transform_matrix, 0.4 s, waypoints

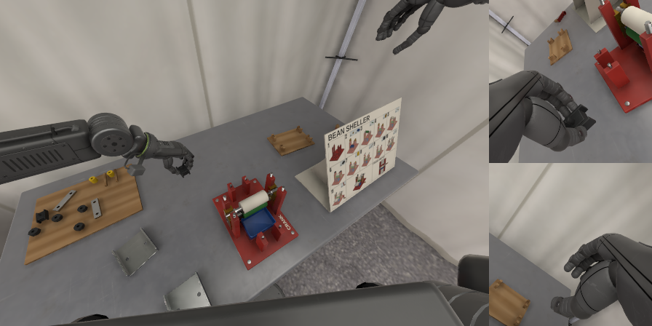R 531 -360 1226, 28 10 -96, 90 33 29, 35, tips 12 15 104, 18 63 105, 3 63 105, -11 64 102, -23 65 92. L 457 151 933, 0 1 -100, -53 85 1, 21, tips 13 -24 104, 17 -58 105, 4 -58 105, -10 -56 102, -24 -55 92. Base. Camera 130 -7 1334, 64 -6 -77, -9 -100 0
right matrix: -0.344 0.897 0.276 0.531 0.939 0.330 0.097 -0.360 -0.004 0.293 -0.956 1.226; gripper: 0.035; thumb: 0.012 0.015 0.104; index: 0.018 0.063 0.105; middle: 0.003 0.063 0.105; ring: -0.011 0.064 0.102; little: -0.023 0.065 0.092
left matrix: -0.845 -0.534 -0.005 0.457 -0.534 0.845 0.006 0.151 0.001 0.008 -1.000 0.933; gripper: 0.021; thumb: 0.013 -0.024 0.104; index: 0.017 -0.058 0.105; middle: 0.004 -0.058 0.105; ring: -0.010 -0.056 0.102; little: -0.024 -0.055 0.092
base: 0.000 0.000 0.000

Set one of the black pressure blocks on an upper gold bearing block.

right matrix: -0.345 0.897 0.277 0.531 0.939 0.331 0.098 -0.361 -0.004 0.293 -0.956 1.226
left matrix: -0.907 -0.421 -0.002 0.421 -0.421 0.907 -0.003 -0.020 0.003 -0.002 -1.000 0.950; gripper: 0.006; thumb: 0.013 -0.036 0.100; index: 0.017 -0.051 0.104; middle: 0.003 -0.055 0.104; ring: -0.010 -0.054 0.101; little: -0.023 -0.055 0.092
